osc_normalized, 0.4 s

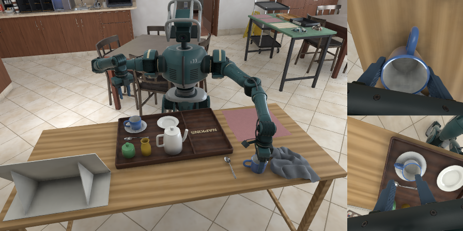R 321 -320 226, 1 0 -100, -71 70 0, 39. L 619 393 39, 0 0 -100, -100 3 0, 75. Base. Camera 1449 109 863, -82 -11 -56, -11 99 -4

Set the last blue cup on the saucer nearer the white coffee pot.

[0.000, 0.000, 0.000, 0.000, 0.000, 0.000, 0.30, 0.000, 0.000, 0.044, 0.000, 0.000, 0.000, -0.20, 0.000, 0.000, 0.000]
